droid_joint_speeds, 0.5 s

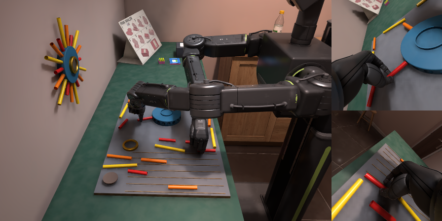R joints 87 12 -105 107 75 -40 11, 363 133 28, 0 0 -100, 1 100 0, 7, tips 13 26 105, 13 54 105, 5 36 62, -8 34 55, -17 33 50. L joints 90 9 -112 58 126 -40 -40, 608 -49 33, 0 0 -100, -29 96 0, 0, tips 13 -29 104, 13 -47 105, 5 -37 56, -8 -34 50, -18 -34 45. Torso joints 646. Base. Camera 480 808 635, 2 -84 -55, -100 -2 0

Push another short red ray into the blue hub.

[0.00, 0.00, 0.00, 0.00, 0.00, 0.00, 0.00, 1.00, 0.002, 0.009, -0.003, 0.002, -0.010, -0.003, 0.000, 0.000, 0.000, 0.000, 0.000, 0.000, 0.000, 0.000, 0.000, 0.03, 0.02, -0.03, 0.09, -0.04, 0.05, 0.09, 1.00, 0.000, 0.000, 0.000, 0.000, 0.000, 0.000, 0.000, 0.000, 0.000, 0.000, 0.000, 0.000, 0.000, 0.000, 0.000, 0.000, 0.000, 0.000, 0.000]
